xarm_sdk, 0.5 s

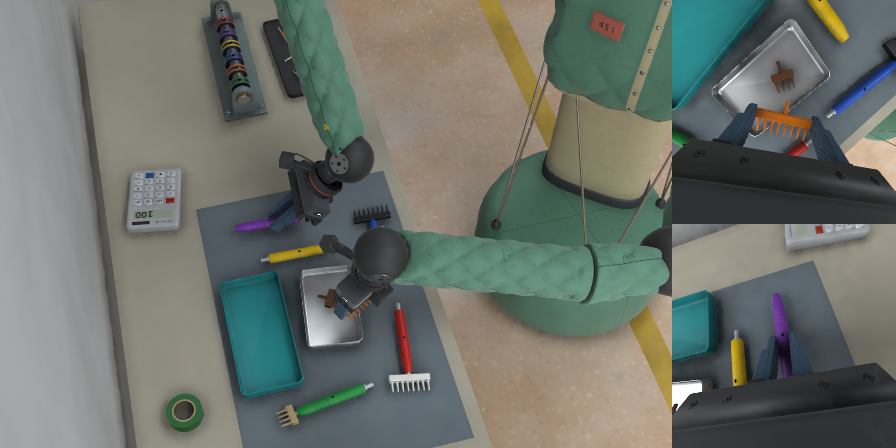R 746 -479 29, 41 -55 -72, -80 -60 0, 17. L 854 -257 64, -8 -24 -97, -95 32 0, 71. Camera 1620 117 1555, -49 -26 -83, -44 90 -2
right.set_servo_cartesian([746.4, -478.6, 28.8, 179.8, -43.7, -52.9])
right.set_gripper_position(128)
left.set_servo_cartesian([853.9, -257.2, 64.4, -180.0, -14.9, -108.9])
left.set_gripper_position(549)

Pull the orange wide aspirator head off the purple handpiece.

right.set_servo_cartesian([745.9, -478.9, 16.6, 179.8, -43.7, -53.0])
right.set_gripper_position(0)
left.set_servo_cartesian([853.6, -257.0, 64.8, -180.0, -15.0, -109.0])
left.set_gripper_position(474)
